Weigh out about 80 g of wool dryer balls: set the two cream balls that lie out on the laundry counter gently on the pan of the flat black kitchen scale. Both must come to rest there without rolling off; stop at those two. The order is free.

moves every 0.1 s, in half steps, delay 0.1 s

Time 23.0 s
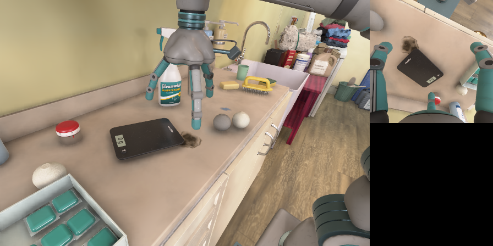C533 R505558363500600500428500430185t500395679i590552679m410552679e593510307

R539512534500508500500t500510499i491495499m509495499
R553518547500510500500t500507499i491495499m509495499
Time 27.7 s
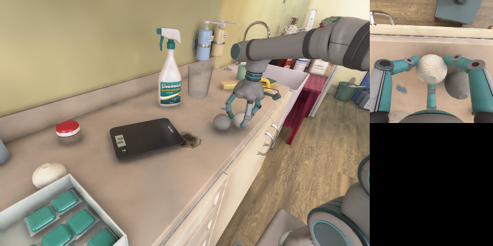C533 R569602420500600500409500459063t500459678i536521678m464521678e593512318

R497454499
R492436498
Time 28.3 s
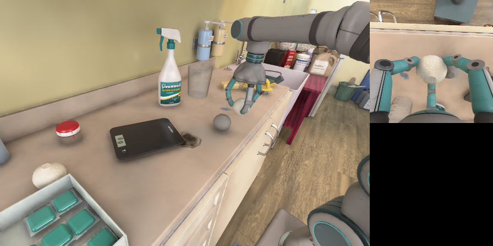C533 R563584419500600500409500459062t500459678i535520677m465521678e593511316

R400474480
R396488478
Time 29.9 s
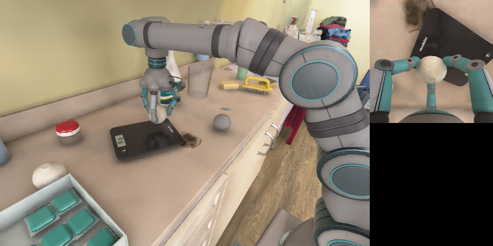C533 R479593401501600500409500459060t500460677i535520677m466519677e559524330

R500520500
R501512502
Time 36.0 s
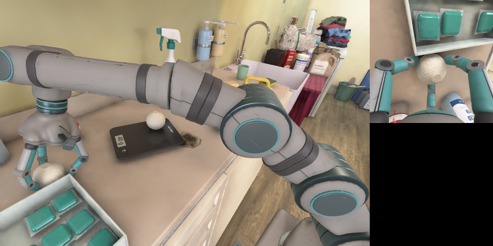C533 R418602333482595475408474470068t500456680i538523680m462522680e532541316

Rt500508498m508495497
Rt500507498
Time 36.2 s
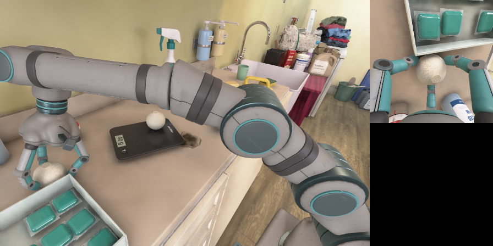C533 R418603333482595475408475470067t500456679i537522678m463521678e532541316

Rm507497498
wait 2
R502488499
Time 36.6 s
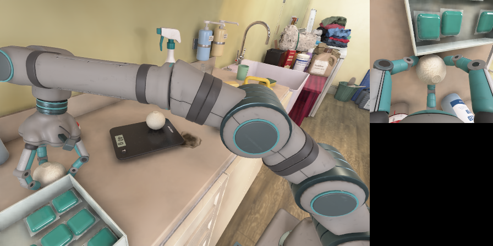C533 R418603333482595475408475470066t500457678i536521678m464521678e532541316

R503474501
R506456506
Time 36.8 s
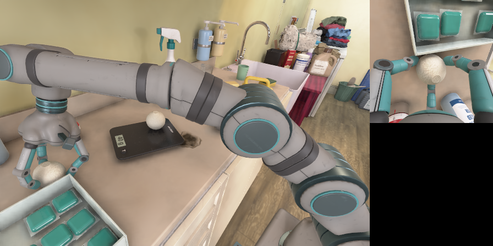C533 R418601333482595475408474470065t500457678i536521678m464521678e532541316

R514446514
R536440532
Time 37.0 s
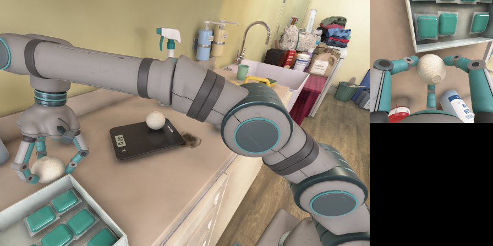C533 R419596334482595475408475470065t500457678i536521677m464521678e532540316

R558448550
R570468562i494495498m505496498
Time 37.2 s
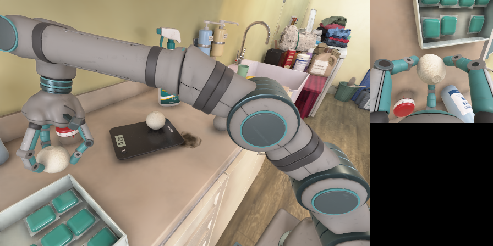C533 R422591336481595476408474470064t500457678i536521677m464521678e534538317

R577484564
R579492568
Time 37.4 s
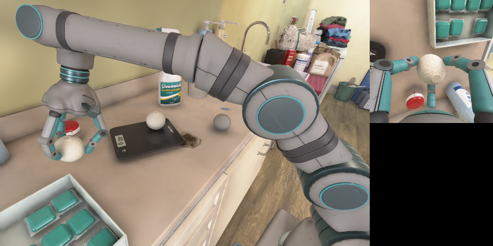C533 R432587345481595475408474470064t500457678i535521677m464520677e540533319

R579496568
R579500568
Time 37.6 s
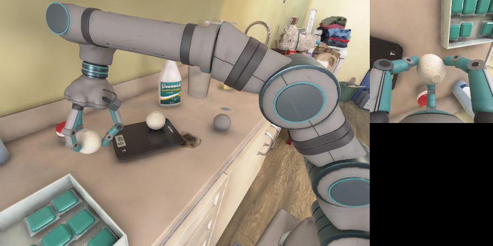C533 R440586352481595475408474470064t500457678i535520677m464520677e547528321

R579500568
R578502566t500507498i495495499
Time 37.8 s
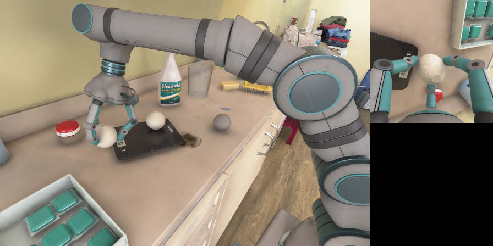C533 R449586360481595475408474470063t500457678i535520677m464520677e553525322

R576504567
R576512567
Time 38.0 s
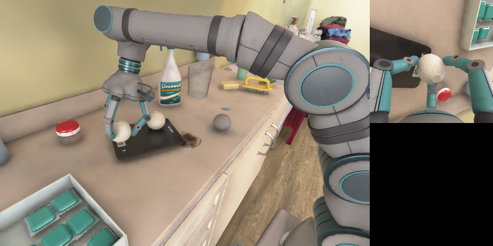C533 R458587367481595475408474470063t500457678i535520678m464520677e558523323

R574520564
R559530549
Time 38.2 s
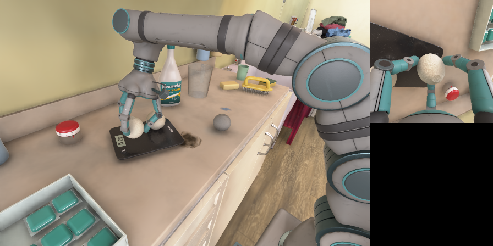C533 R466588374481595475408474470063t500458678i535519678m464520677e562521325

R541538535
R522538519
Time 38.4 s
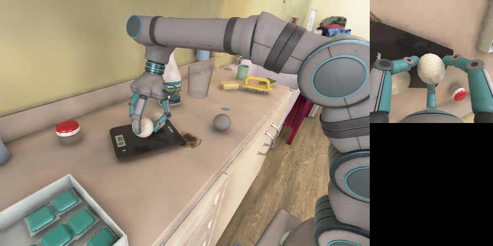C533 R472592379481595475408474470063t500458678i535519678m464520677e565520326

R507528507
R501518502
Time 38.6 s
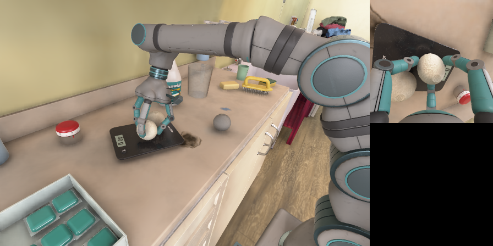C533 R474596381481595475408474470063t500458678i535519678m464520677e565520327

R500512500
hold
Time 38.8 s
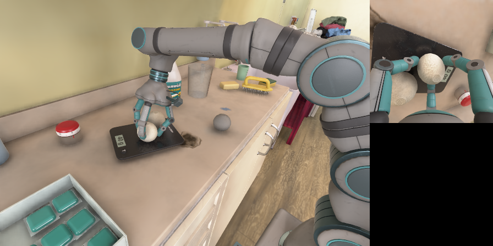C533 R474598381482595475408474470063t500458678i535519678m464520677e565521327

hold
Rt500504499i496498499m504497499
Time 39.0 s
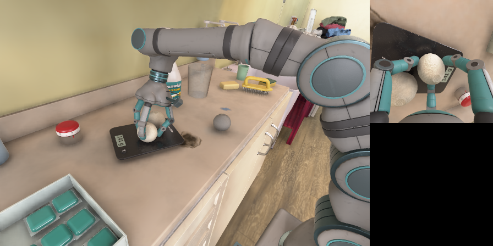C533 R474598381482595475408474470063t500458678i535519678m464520677e565521327

Rt500501500i499499500m501499500
Rt500499500i501501500m499501500
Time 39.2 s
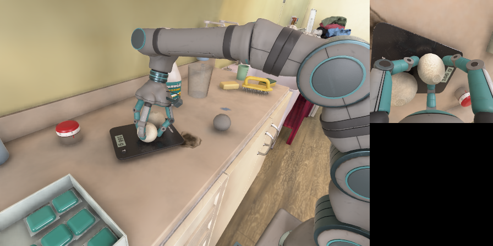C533 R474598381482595475408474470063t500458678i535519678m464520677e565521327

Rt500497500i503502500m497502500
Rt500495500i505502500m496503500
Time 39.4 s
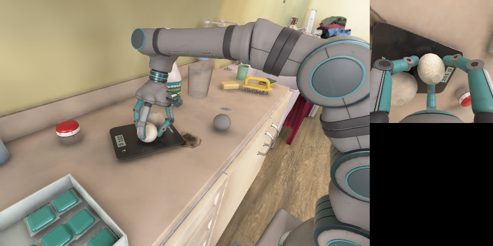C533 R474598381482595475408474470064t500457678i536519678m463520678e565521327

Rt500485500i513508500m488507500
R500500500t500488501m490506501
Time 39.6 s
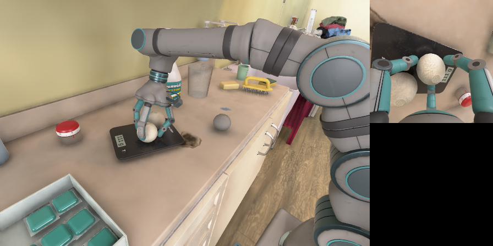C533 R474598381482595475408475470071t500454678i539521678m461522678e565521327

Rm492505501
Rt500498500i503503500
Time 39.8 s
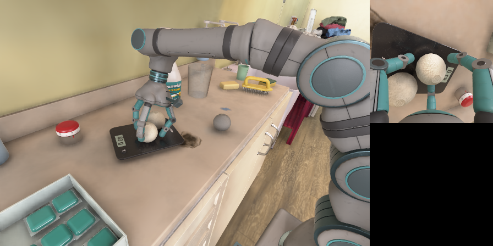C533 R474598381482595475408474470091t500444679i548527678m453527678e565521327

hold
hold
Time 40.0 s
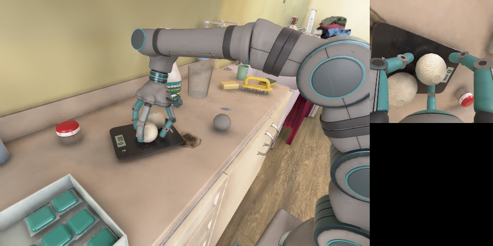C533 R474598381482595475408474470094t500443679i549528678m451528679e565521327

hold
R505482504t500495500i504503500m495503500
R508464509
R510444515
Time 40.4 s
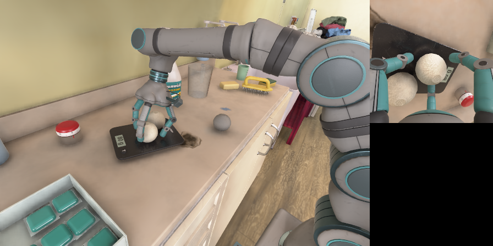C533 R474597381482595475408475470096t500442679i550529678m450529679e565521327

R516432516
R527420511
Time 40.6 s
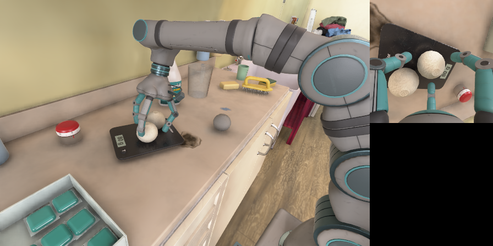C533 R475591383482595475408474470103t500438679i552531678m447531679e566520327

R537420502
R549428487
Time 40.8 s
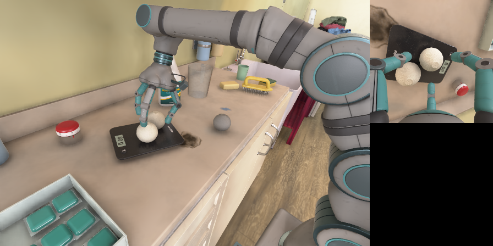C533 R478583384482595475408474470104t500438679i553531678m446531679e567519327

R559442470
R559454463
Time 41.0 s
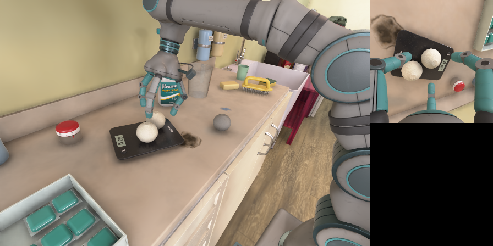C533 R483575383481595476408474470104t500438679i553531678m446531679e571517325

R556460465
R544470473
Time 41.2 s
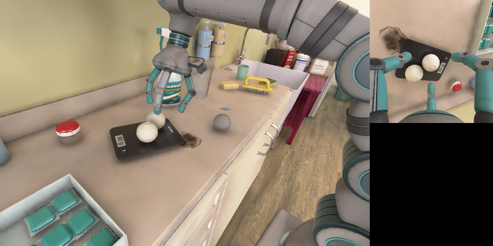C533 R490569379481595476408474470104t500438679i553531678m446531679e577514320

R531478482
R515490490
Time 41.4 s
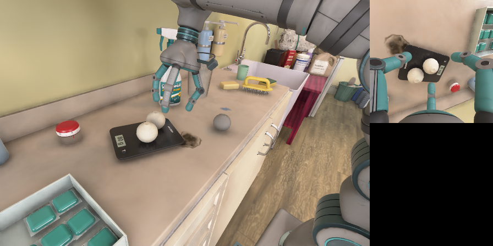C533 R495566376481595476408474470104t500438679i553531678m446531679e582513317

R505496497
hold
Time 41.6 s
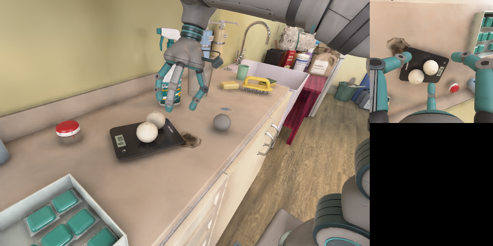C533 R497564375481595476408474470104t500438679i553531678m446531679e583512316

hold
hold
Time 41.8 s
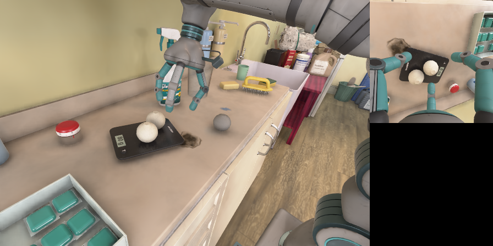C533 R497564375481595475408474470104t500438679i553531678m446531679e583512316

hold
hold
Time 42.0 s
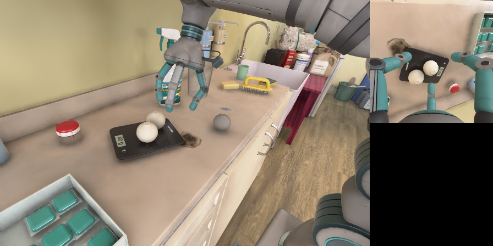C533 R497564375482595475408474470104t500438679i553531678m446531679e583512316

hold
hold
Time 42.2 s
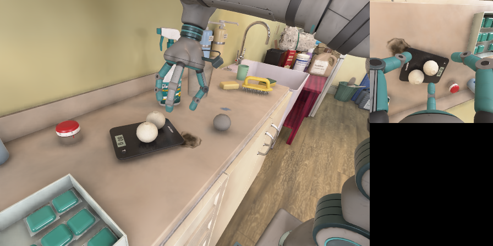C533 R497564375482595475408474470104t500438679i553531678m446531679e583512316

hold
hold
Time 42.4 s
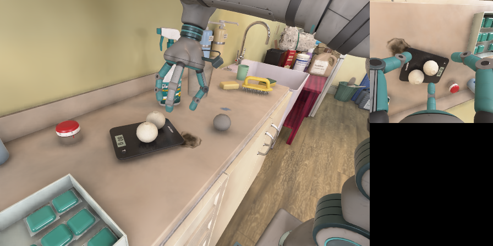C533 R497564375482595475408474470104t500438679i553531678m446531679e583512316

done
